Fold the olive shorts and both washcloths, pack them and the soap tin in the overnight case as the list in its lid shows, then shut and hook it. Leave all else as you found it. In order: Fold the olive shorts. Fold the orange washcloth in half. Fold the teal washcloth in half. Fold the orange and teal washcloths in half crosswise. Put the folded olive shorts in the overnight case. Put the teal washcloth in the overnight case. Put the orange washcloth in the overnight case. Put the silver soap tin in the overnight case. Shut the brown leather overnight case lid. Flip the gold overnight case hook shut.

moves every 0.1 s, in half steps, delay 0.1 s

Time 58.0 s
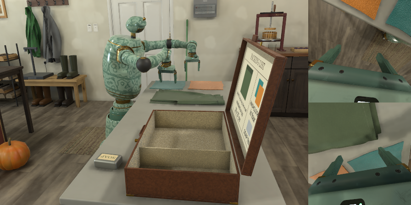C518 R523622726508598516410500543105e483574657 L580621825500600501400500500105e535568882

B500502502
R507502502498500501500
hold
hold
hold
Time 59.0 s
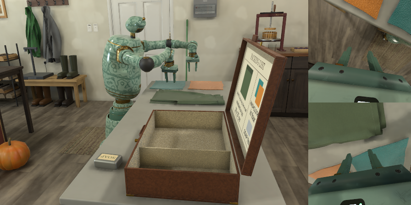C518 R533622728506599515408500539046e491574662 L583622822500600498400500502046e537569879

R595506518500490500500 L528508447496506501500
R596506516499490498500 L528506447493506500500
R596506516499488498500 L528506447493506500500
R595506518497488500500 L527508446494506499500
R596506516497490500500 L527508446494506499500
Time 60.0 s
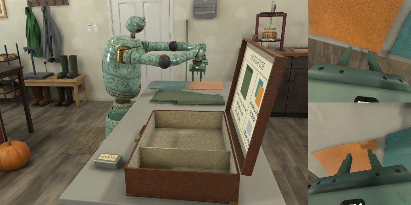C518 R582624736501599514402498519046e519576698 L596624792498599488401499513046e544571849

R560506511499494496500 L518504470497504500500
R543504508500496497500 L513504481
R526504506499498498500 L509504491499502498500
R514502502
hold
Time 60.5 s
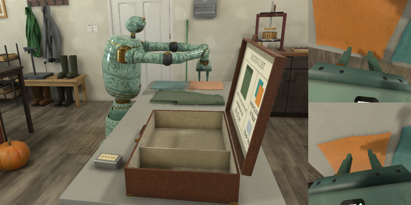C518 R590624738501599514401499516046e523575710 L598624787498599486401500516046e544571841

L503502500
hold
hold
L505504504
L508506504
L508508504
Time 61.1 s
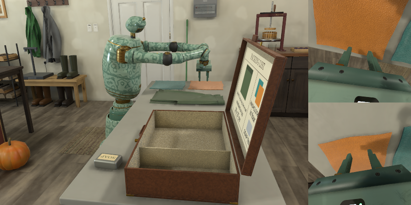C518 R590624738502599514401500516046e522575710 L599624788498599486401500516046e544571841

hold
hold
R516518501496502501500 L514512492503502500500
R524532500493506500500 L525524484507504500500
R524540500493506500500 L524532482507506500500
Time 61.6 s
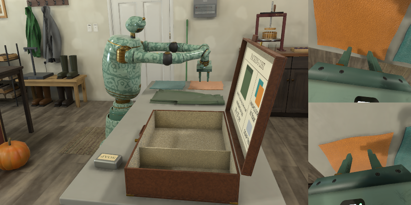C518 R592627737502599511402500518046e523575714 L601627786498599489402500517046e543572833

R522540499496504501500 L519534486506504498500
R517540503 L512536493503502498500
R512540503497500500500 L508540497e478516439
R511532502 L507534500e479512448
R511524502 L503526498e488508469
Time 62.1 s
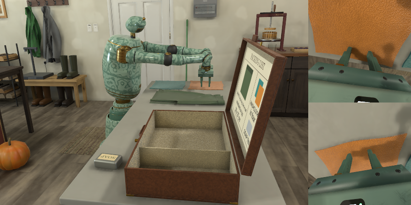C518 R594637737502600508402500519046e524578722 L603635784498600491402500519046e539576817

R511518502 L506518501e496504491
R510514503 L506516501e500504500
R510510503
hold
hold
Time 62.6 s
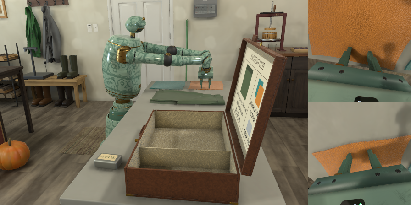C518 R594639737502600508402501520046e524579723 L603637784499600491402501519046e539577818

R510508503500500500491 L506508501500500500491
Le498500487
R511508502501500502491 L506508501500500500491
hold
R511508502500502500491 L506508501500500503491
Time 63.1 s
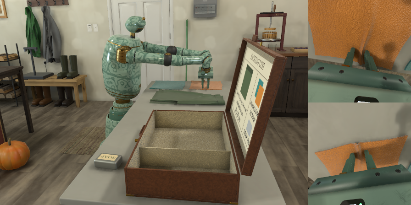C518 R594639737502600509402500519029e524579724 L603637784499600491402501520029e539577817

hold
R510508500500500500491 L507508500500500500491
hold
R511510502500500500495 L507508500500500500495
hold
